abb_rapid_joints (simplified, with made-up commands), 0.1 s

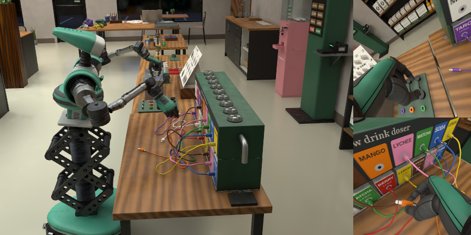R joints 65 73 -48 123 51 -87 117, 529 -303 196, 38 35 -86, 47 -87 -15, 4, tips 15 31 125, 17 56 127, 7 45 63, -11 43 56, -23 42 50. L joints 99 83 -69 123 73 -84 49, 472 327 265, 0 1 -100, -98 -18 -1, 13, tips 15 -27 124, 15 -67 126, 7 -44 74, -10 -40 66, -21 -39 59. Torso joints 226. Base. Camera 309 -2095 875, 12 93 -36, 99 -13 -2
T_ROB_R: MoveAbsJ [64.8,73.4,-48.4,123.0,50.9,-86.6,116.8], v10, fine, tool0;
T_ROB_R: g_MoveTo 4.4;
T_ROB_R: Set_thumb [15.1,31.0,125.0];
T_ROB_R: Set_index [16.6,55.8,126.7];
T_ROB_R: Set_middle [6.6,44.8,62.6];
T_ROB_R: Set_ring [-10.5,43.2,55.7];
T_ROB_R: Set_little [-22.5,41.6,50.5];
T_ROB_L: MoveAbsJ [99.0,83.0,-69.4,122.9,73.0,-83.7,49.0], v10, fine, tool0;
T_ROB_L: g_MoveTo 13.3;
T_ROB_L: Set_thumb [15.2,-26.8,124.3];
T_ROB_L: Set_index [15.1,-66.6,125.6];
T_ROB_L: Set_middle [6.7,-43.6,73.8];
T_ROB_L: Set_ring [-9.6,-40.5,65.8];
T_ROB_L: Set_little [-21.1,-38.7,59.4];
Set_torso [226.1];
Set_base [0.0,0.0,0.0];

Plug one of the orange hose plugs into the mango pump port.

T_ROB_R: MoveAbsJ [71.0,60.5,-52.3,113.9,44.3,-100.6,127.9], v600, fine, tool0;
T_ROB_R: g_MoveTo 0.0;
T_ROB_R: Set_thumb [21.1,65.0,109.9];
T_ROB_R: Set_index [22.5,21.6,108.4];
T_ROB_R: Set_middle [6.6,44.3,62.8];
T_ROB_R: Set_ring [-10.2,42.5,56.0];
T_ROB_R: Set_little [-21.5,42.0,50.7];
T_ROB_L: MoveAbsJ [99.0,83.1,-69.3,122.9,73.1,-83.7,48.9], v10, fine, tool0;
T_ROB_L: g_MoveTo 13.1;
T_ROB_L: Set_thumb [15.2,-27.1,124.2];
T_ROB_L: Set_index [15.2,-66.8,124.9];
T_ROB_L: Set_middle [6.6,-43.7,74.0];
T_ROB_L: Set_ring [-9.7,-40.4,65.0];
T_ROB_L: Set_little [-20.9,-38.9,58.8];
Set_base [0.0,0.1,0.0];
